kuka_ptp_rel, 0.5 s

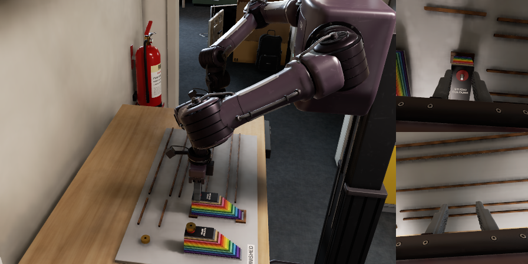R joints 67 57 -98 113 -69 -23 142, 360 -223 894, 0 0 -100, 2 -100 0, 48. L joints 66 22 -105 92 -66 -23 159, 380 59 836, 0 1 -100, 2 -100 -1, 34. Torso joints 849. Base. Camera 262 1047 1632, 11 -86 -50, -99 -14 3

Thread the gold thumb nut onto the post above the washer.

R: PTP_REL {A1 0.11, A2 0.03, A3 0.06, A4 0.09, A5 -0.17, A6 0.10, A7 0.10}
L: PTP_REL {A1 4.09, A2 6.66, A3 -0.08, A4 -2.81, A5 1.30, A6 5.93, A7 -9.06}
L: GRIP(40.9)
SET_torso({t1 -1.1})
